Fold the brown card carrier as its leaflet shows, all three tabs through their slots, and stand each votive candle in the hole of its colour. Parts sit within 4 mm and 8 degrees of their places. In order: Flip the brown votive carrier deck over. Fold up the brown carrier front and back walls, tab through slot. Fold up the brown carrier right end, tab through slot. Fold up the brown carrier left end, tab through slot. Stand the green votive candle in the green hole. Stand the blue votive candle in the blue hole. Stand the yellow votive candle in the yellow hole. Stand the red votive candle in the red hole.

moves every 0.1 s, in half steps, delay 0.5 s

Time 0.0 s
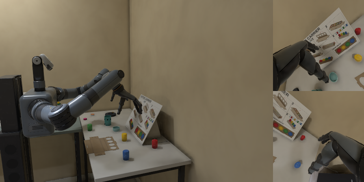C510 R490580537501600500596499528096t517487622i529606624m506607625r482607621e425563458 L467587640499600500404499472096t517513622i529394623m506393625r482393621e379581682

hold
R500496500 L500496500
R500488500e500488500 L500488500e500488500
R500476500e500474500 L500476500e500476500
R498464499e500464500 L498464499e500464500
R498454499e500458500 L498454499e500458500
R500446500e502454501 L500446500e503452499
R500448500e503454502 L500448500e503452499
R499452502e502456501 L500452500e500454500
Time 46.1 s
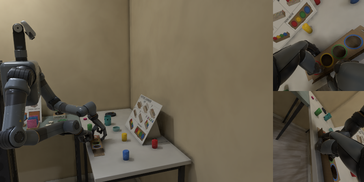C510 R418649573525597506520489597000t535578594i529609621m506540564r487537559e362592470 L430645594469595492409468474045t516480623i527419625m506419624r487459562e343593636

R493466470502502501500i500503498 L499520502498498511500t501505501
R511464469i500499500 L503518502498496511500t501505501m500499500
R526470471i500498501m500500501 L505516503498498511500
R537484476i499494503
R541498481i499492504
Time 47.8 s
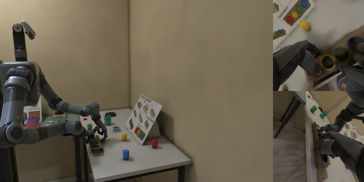C510 R426645562525596509521486597000t535578594i530611620m506540565r487537559e366584461 L431647594461591488413459474052t516489623i527420624m506420624r487460567e347592634

R494498498 L497512501504500486500t502494500
R489500498e487504501 L496514500502500489500t503492500i500500499
R486502496 L496516500502500494500t503491500
R484504495 L499516502t503490500
R486504496i500498501 L502518504t503489500
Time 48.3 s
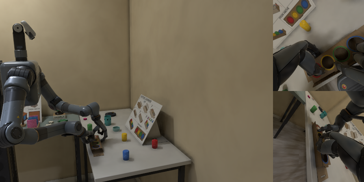C510 R425645562525596509521486597000t535578594i530611620m506540565r487537559e365584460 L431646594464593489411462473053t516490623i527420625m506420624r487460567e346592634

R484504495 L507516504t503488500
R484504495 L507514504t503485500
R492500497 Lt502488499
Ri500501500 Lt501493500
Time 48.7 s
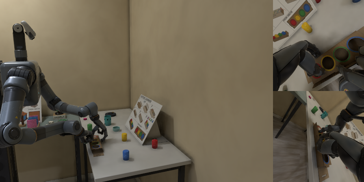C510 R423645561525597508521487597000t535578594i530610620m506540565r487537559e362585460 L431646594467594490410466473055t516491623i527420624m506420624r487460567e344593635

Ri500502499 Lt500496500i500497501
Lt500498500
Lt499500500i500496501m500499501
Lt499501500i500495501
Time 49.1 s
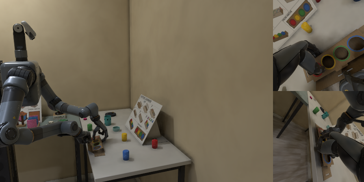C510 R420646560525597507521487597000t535578594i529608621m506540565r487537559e360584459 L432647595468594490410467473044t519482624i526422624m506421624r487460567e345593635

Lt499501500i501494501m500499501
Lt499502500
Lt499502499i501493500m500498500
Lt499503500
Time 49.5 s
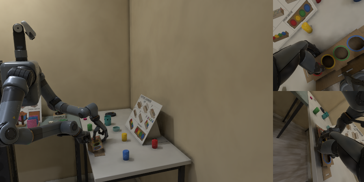C510 R420646560525597507521487597000t535578594i530610620m506540565r487537559e360584459 L432647595469595491409468473043t518481624i526423624m506420624r487460567e344593635

Lt498503500
Li501492500
Lt499502500
hold
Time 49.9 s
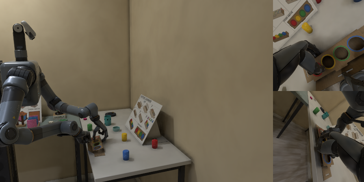C510 R420646560525597507521487597000t535578594i530610620m506540565r487537559e360584459 L432647595469595491409468473045t518483624i526422625m506421625r487460567e344593635

R496498502 L502506501500500504500t500496500i500501501m500503500
R486492507 L506504502497500512500t500495500i500504500m500505500
R472488513500502500500 L509500501494500520500
R463494517 L509496501494502525500i500501500m500501500
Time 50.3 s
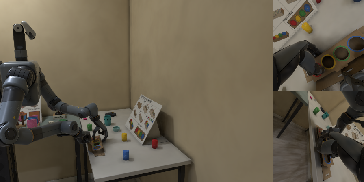C510 R420646560525597507521487597000t535578594i530610620m506540565r487537559e360584459 L432647595469595491409468473049t516486624i526421624m506420625r487460567e344593635

R462502523 L507494500493502522500t501494499i500502500m500501499r500500498e537484495
R468514527 L503494499r500500497
R480524528 Lt501493499i500504499m500503499
R489530528 Lm500503500r500500497
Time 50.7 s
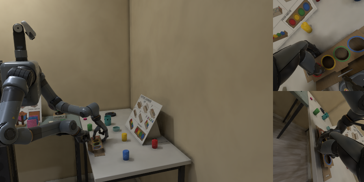C510 R417644562525597507521487597000t535578594i530610620m506540565r487537559e357585460 L433647595462592489412460474044t516484624i526424624m506423625r487460567e348592633

R494528525 Li500503500r500499498
R496516514 Lt500495500i500503500m500502500
Lm500502500
R500500500 Li500503500m500502500
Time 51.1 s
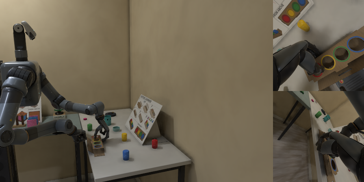C510 R410647567525597507522488597000t535578594i530610620m506540565r487537559e351588465 L434646595453587486416451476040t517481623i526425624m506424624r487460564e353590633

Lt501495500i500503500m500503500r500500499
L500502500i500504500
Lr500500498
Lm500502500
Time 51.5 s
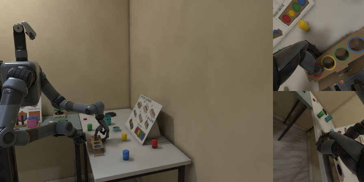C510 R409651570525597507521488597000t535578594i530610620m506540565r487537559e351590468 L434646595453587486416451476036t517479623i526427624m506426624r487459562e353589633

Lt500498500i500502500
R503500502 L500502500501500503500t500499500i500501500m500501500r500500501
R514502504 L503500499499500509500
R525500506 L504500500497502512500t500499500r500500502
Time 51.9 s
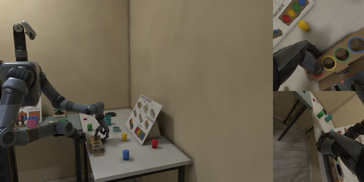C510 R409650570525597507521488597000t535578594i530610620m506540565r487537559e351590468 L434646595453587486416451476033t517477624i526428625m506428624r487459561e353589633

R526494507 L503500499r500500502
R523486508 Lt500499500r500500502
R523484508 Lr500501502
R525486506
R523494505500502500500 L500502500499500502500m500501500r500500501
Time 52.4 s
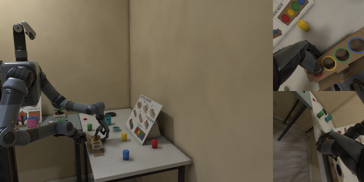C510 R411651571525597507521487597000t535578594i530610620m506540565r487537559e353591469 L434646595450585486418448476034t517478624i526428625m506428625r487459561e355588632

R520500506 L500502500i500501500r500500501
R520502506i500501500 Lm500501500
R518500505
R515500503
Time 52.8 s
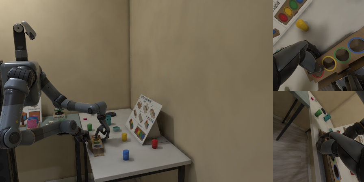C510 R416648573525597507521487597000t535578594i529610621m506540565r487537559e358592470 L434645595448584486419446477035t517479624i526428625m506427625r487460564e356588632

Ri500503499
Ri500504499
hold
Ri500505498
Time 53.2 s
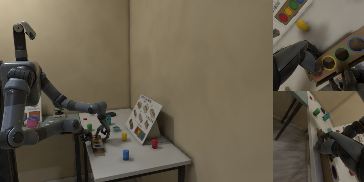C510 R419648574524597507521487597000t535578594i529608621m506540565r487537559e361592471 L435645595448584485419446477036t517478624i526426625m506425625r487460565e356588632

Ri500504498
R511500502
R515500503i501505498
R518500505
Ri501506498 L491510496500500500500
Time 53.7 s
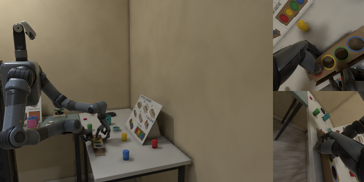C510 R420648574524597508520487597000t535578594i529608622m506540565r487537559e362592470 L435645595448584486419446477036t517477624i526425625m506424625r487460565e356588632

Ri501506497 L489514498t500501500m500505499
Ri501507497 L488516497500500500500
L488518497
hold
R513496501
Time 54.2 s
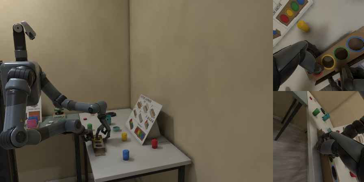C510 R421648574524597508519487597000t535578594i529608621m506540565r487537559e363592471 L436645595450585486418448477038t517478624i526424625m506423625r487460565e356588632

Ri501507497
hold
hold
Lt500497499i500505499m500505499
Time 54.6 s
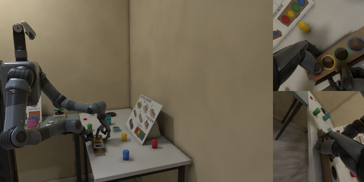C510 R421648574524597507519488597000t535578594i529609621m506540565r487537559e364592471 L436645595451586486417449477038t517479624i526425625m506424625r487460565e356588632

Lt501493499i499507499m500507499r500500499
Lr500500498
hold
Lr500499498
Ri501507497
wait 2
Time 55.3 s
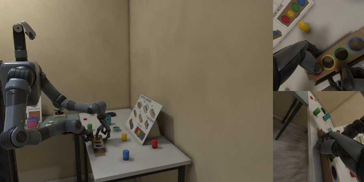C510 R421648574524597507519488597000t535578594i529610621m506540565r487537559e364592471 L436645595451586486417449477038t517479623i526425625m506424624r487460564e356588632

L486518496
L486520496
L486522496
L486524496
L486526496
Ri501508497
L485522497
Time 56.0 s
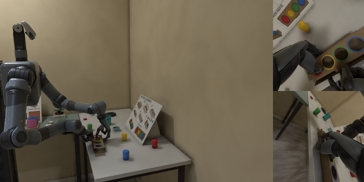C510 R421648574524597507519488597000t535578594i529610621m506540565r487537559e364592471 L436645595451586486417449477037t517479623i526425625m506424624r487459562e356588632

Ri501507497
hold
Ri501508496
Ri501507497
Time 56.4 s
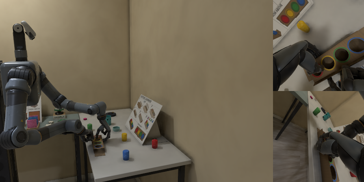C510 R421648574524597507520488597000t535578594i530610621m506540565r487537559e364592471 L436646595451586486417449477036t516479624i526428625m506425624r487459562e356588632

hold
R512496503 Lr500500499
R517498506501508498500
R521498509501510498500
R522500507
R518500505
R506500499 L491524499500502504500
R488496492i501510495 L496524500499502502500
R476484478 L496524500500502500500
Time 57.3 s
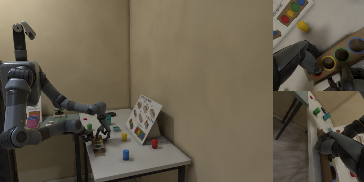C510 R421648574524597507520488597000t535578594i529609621m506540565r487537559e364592472 L436646595452586487417450476036t516479624i526427625m506425624r487459561e356588632

R471474456i500502499 L497522501501502498500
R482466436498508503500i499495503 L499522502502502497500
R496462429497512508500i499493503 L501524503502500494500
R506470435494520513500 L502526504502500494500
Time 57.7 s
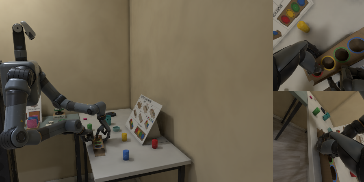C510 R421648574525597507521488597000t535578594i530611620m506540565r487537559e361592471 L436646595452587487417450477036t517481624i526429624m506427624r487459561e356588632

R511482450491528518500i500497501 L503526507502500494500r500500499
R512490463490530520500 Lt503483499m500501500
R513494468489530521500 Lt503481498i500501500
R516494472487530520500 Lt503479498m500502500r500500499
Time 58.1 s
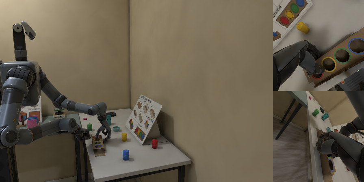C510 R416642563524597505526488596000t535578594i530614619m506540565r487537559e355586461 L437647595452587488416451478037t515485624i526431624m506430624r487459561e356588631

R517494473488530519500e494518525 Lt502478497i500502499
R516494475490530520500e497518524 Lt503477497m500502499r500499499
R516496475490530520500 Lt503476497i500502499r500499499
R520494477488530519500 Lt503475497m500502499r500499498
